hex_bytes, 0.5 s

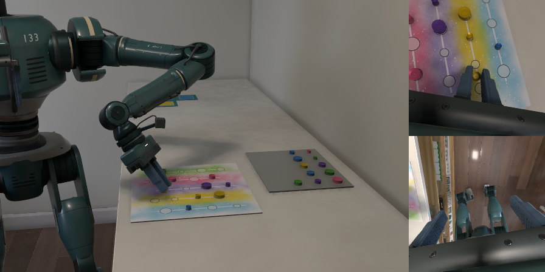R -446 229 880, 0 100 0, -90 0 -44, 110. L -101 470 991, 56 81 -15, -25 0 -97, 15. Base. Camera 510, 0 33 95, 100 0 0

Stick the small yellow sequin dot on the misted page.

80080080080080080000089E7D9938800800800E8B800800800
